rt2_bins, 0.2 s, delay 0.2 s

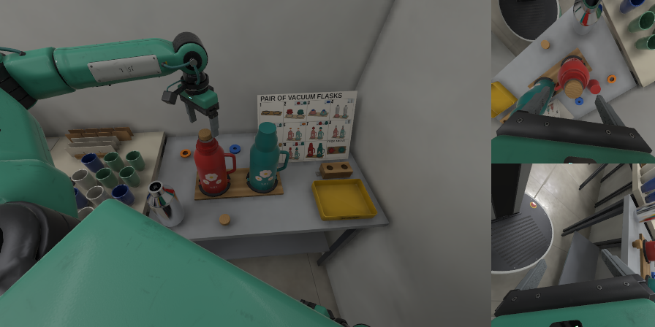R 218 -59 -6, -5 73 -68, 32 65 69, 110. L 504 375 324, -1 1 -100, 26 97 0, 92. Base. Head 27 50. Camera 121 37 733, 57 29 -77, 45 -89 0

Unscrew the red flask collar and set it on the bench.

0 128 128 128 128 128 128 0 128 128 111 128 128 128 43 128 128 128 128 128
